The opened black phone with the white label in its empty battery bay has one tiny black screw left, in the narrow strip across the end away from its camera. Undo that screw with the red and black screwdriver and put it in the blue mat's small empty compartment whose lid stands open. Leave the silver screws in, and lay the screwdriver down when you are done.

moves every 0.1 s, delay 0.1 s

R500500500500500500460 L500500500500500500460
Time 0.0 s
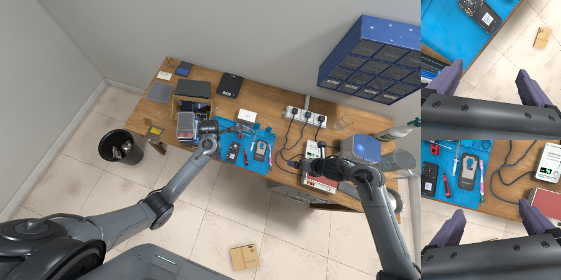C569 R607688295499594535600499507094e614618197 L509696314517598492516489402094e453647244

R494501502501500500460 L500500499504504502460
R485503506504499501460 L500500498511511504460
R475506509506498501460 L499500496518518506460
R468508511507498501462 L500499494524523508464
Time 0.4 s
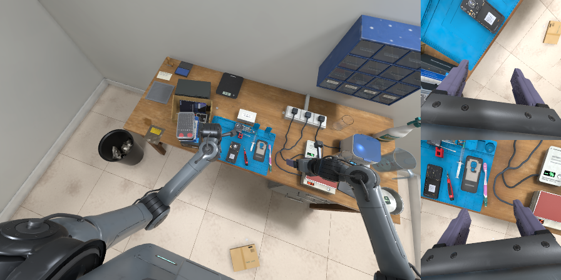C569 R602689297498592539600499508068e613619196 L509696314512599502505501400068e450648244

R465508513508498501500 L502498494527525510500
R464508514509498501500 L503497494527526510500
R466507514508498502500 L504497494525525508500
R470507511507498502500 L504497493522522508500
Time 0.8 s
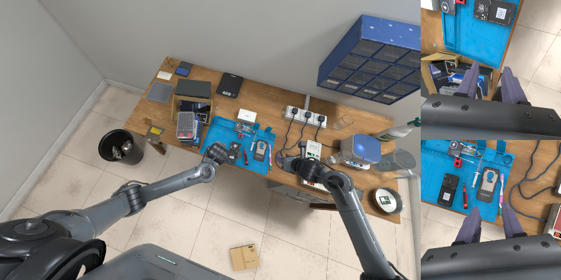C569 R587693303495587549599499511038e608624195 L510695311506592539465538414039e429648253

R473506511507499501500 L505497493521520507500
R474506511507499501500e487512497 L505497494520521507500e500474548
R472506510507498501500e487512498 L503498493520521508500e514479536
R474506509507498501500e488510499 L504498490521521508500e524484526
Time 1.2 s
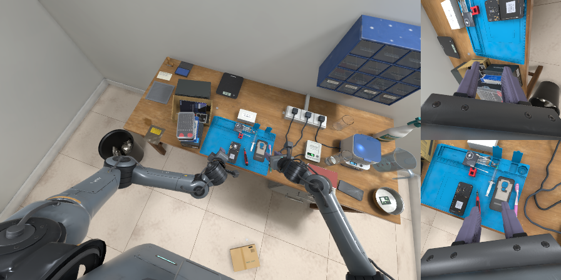C569 R574695308492581558599500514038e603629194 L511693308513576564437556446039e421637275

R475505509506498501500 L506496491524523509500e524493512
R477505508505499501500 L506495491527525510500e510507492
R481504506505499501500 L506495489527526510500e491516478
R487503504 L506495487527526510500e479516474
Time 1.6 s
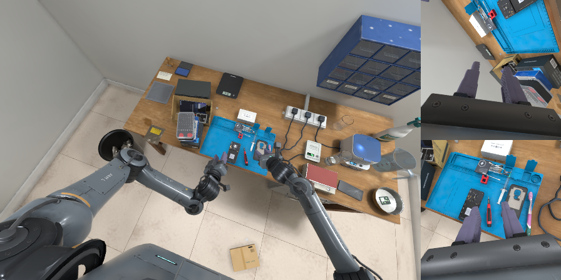C569 R564698312490576564599500516038e598633194 L514692305532551580418557496039e429634280

L508495487528526510500e474511477
R499500502501500500500 L508495486528527510500e473507481
R501500500 L508495485527527510500e471503485
L507496485525525509500e476499493
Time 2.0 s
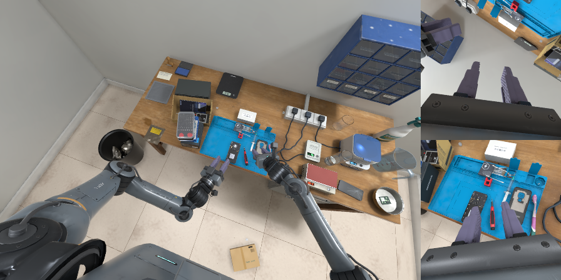C569 R562698313489574566599500516038e597635195 L517689298558524578420535549039e418640271

L506497486522522507500e486494504
L506498489518518506500
L505499492514514505500
L503499494509510503500
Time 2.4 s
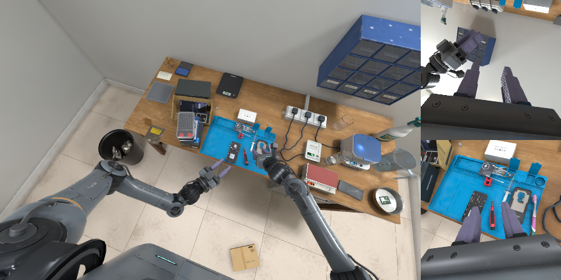C569 R562698313489574566599500516038e597635194 L520688293578509562438506578039e411638271

L501500497504505502500
L500500499501501501500
hold
L500500500
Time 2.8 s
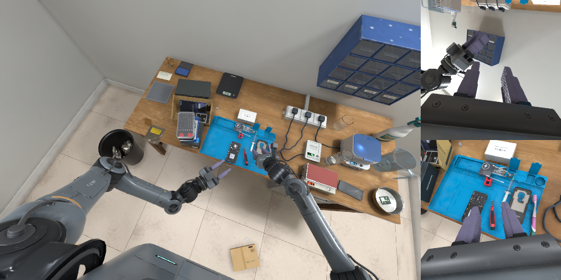C569 R562698313489574566599500516038e597635194 L520688292582507557443500582039e411636273

R500501500 L500502500
R500506500e500506500 L500506500e501506500
R500514500e500514500 L500513500e500514501
R500520500e500520500 L500520500e500520500
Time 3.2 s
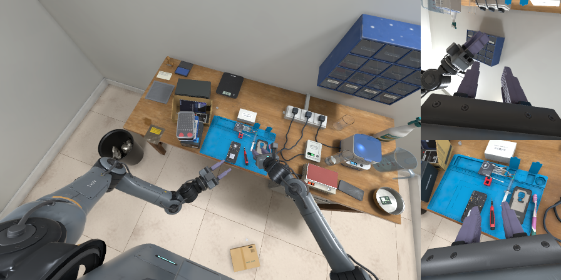C569 R563699312488574566598500517038e599634194 L521688290581507558442500582039e412636271

R500524500e499521500 L500524500e501522498
R500524500e499521500 L500524500e502522498
R500522500e500520500 L500523500e501521499
R500520500e500520500 L500520500e500520500
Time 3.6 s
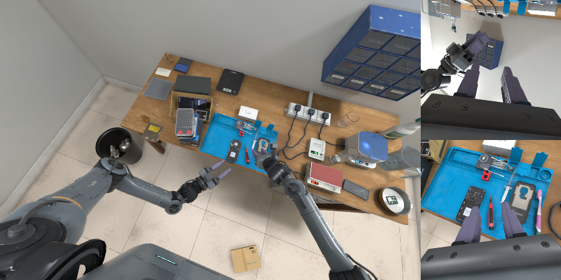C569 R563699313489574566599500517038e598633195 L521689291581507558442500582039e413635272

R500519500e500520500 L500519500e500519500
R500519500e500520500 L500519500e500519501
R500519500e500520500 L500519500e500520500
R500520500e500520500 L500519500e500520500
